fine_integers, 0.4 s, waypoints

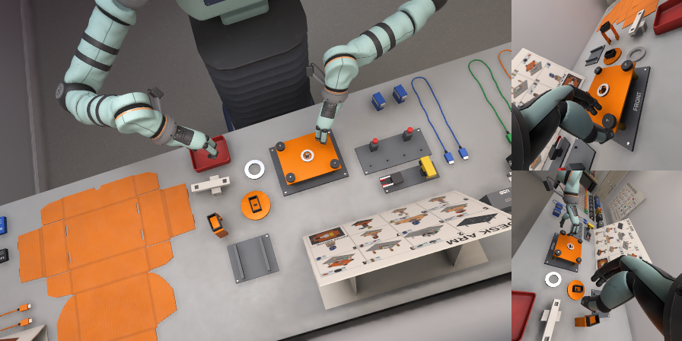R 425 -199 243, -1 -1 -100, 53 85 -1, 30, tips 13 18 105, 18 61 105, 4 60 105. L 399 108 81, -1 0 -100, -84 55 0, 37, tips 13 -14 105, 17 -64 106, 4 -63 105. Base. Camera 854 -46 1124, -36 -5 -93, 26 95 -15
42480,-19926,24268,-8646,-30088,132,2981,1282,1811,10452,1767,6066,10546,358,6039,10514,39909,10791,8075,14910,-27558,-16,3668,1253,-1383,10473,1738,-6358,10567,355,-6264,10524,0,0,0

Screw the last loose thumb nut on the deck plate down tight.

42543,-19958,24233,-8646,-30087,139,3019,1345,1746,10473,1784,6096,10558,359,6002,10471,39992,10841,6952,24057,-20192,-3,2664,1251,-1886,10425,1738,-5861,10516,355,-5999,10523,-1,5,1
